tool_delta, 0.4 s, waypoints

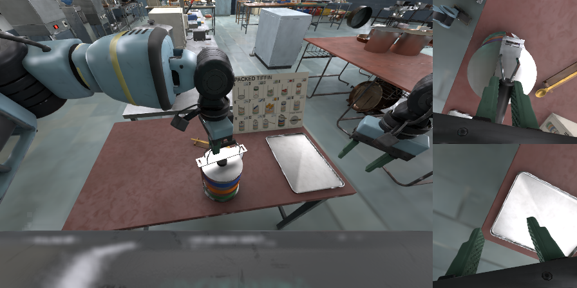R 400 340 237, 0 100 0, -73 0 68, 58. L -6 320 269, 0 100 0, -38 0 92, 17. Base. Head 0 49. Camera 587, 0 75 66, 100 0 0

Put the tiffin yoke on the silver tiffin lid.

R500500500500500500500 L500500504500500501483 B501500500 E500500
